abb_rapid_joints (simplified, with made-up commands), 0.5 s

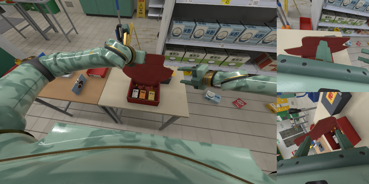R joints 100 65 -125 122 37 -15 -40, 468 -185 1061, 55 61 -57, -35 -45 -82, 70. L joints 69 33 -74 125 52 -94 99, 499 47 1147, 78 -30 -55, -31 -95 8, 0. Torso joints 429. Base. Camera 105 8 1450, 51 6 -86, 13 -99 0
T_ROB_R: MoveAbsJ [100.1,65.2,-124.9,121.5,36.5,-15.1,-39.6], v10, fine, tool0;
T_ROB_R: g_MoveTo 69.6;
T_ROB_L: MoveAbsJ [69.2,33.4,-73.8,125.4,51.7,-93.9,99.3], v10, fine, tool0;
T_ROB_L: g_MoveTo 0.0;
Set_torso [429.4];
Set_base [0.0,0.0,0.0];

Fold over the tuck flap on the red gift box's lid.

T_ROB_L: MoveAbsJ [67.5,34.1,-75.0,114.9,29.3,-66.6,83.1], v150, fine, tool0;
